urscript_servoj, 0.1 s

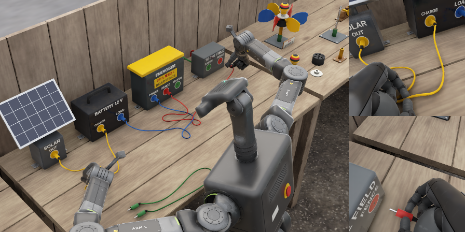R joints 133 88 -115 64 -108 73 -85, 445 -760 40, 49 18 -85, -26 -90 -34, 2, tips 18 34 106, 18 56 109, 7 45 63, -10 43 56, -22 42 51. L joints 109 47 -106 110 65 -36 71, 550 75 2, -4 -42 -90, -97 25 -7, 0, tips 18 -38 106, 19 -53 108, 6 -45 63, -10 -43 56, -22 -42 51. Torso joints 155. Base. Camera -244 975 1236, 38 -68 -63, -87 -49 0
servoj([2.3131, 1.5377, -2.0076, 1.1139, -1.8821, 1.2736, -1.4809]) # right
rq_move(251) # right
set_thumb([0.018, 0.034, 0.106]) # right
set_index([0.018, 0.056, 0.109]) # right
set_middle([0.007, 0.045, 0.063]) # right
set_ring([-0.010, 0.043, 0.056]) # right
set_little([-0.022, 0.042, 0.051]) # right
servoj([1.9078, 0.8257, -1.8569, 1.9256, 1.1282, -0.6210, 1.2440]) # left
rq_move(255) # left
set_thumb([0.018, -0.038, 0.106]) # left
set_index([0.019, -0.053, 0.108]) # left
set_middle([0.006, -0.045, 0.063]) # left
set_ring([-0.010, -0.043, 0.056]) # left
set_little([-0.022, -0.042, 0.051]) # left
set_torso([0.155])
set_base([0.000, 0.000, 0.0000])

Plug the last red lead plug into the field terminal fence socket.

servoj([2.2959, 1.5110, -2.0140, 1.0767, -1.8547, 1.2419, -1.4941]) # right
rq_move(255) # right
set_thumb([0.019, 0.040, 0.104]) # right
set_index([0.020, 0.050, 0.106]) # right
set_little([-0.021, 0.041, 0.051]) # right
rq_move(254) # left
set_thumb([0.019, -0.048, 0.101]) # left
set_index([0.022, -0.041, 0.101]) # left
set_middle([0.006, -0.045, 0.062]) # left
set_ring([-0.010, -0.042, 0.056]) # left
set_little([-0.021, -0.041, 0.051]) # left
set_base([0.000, 0.000, -0.0001])
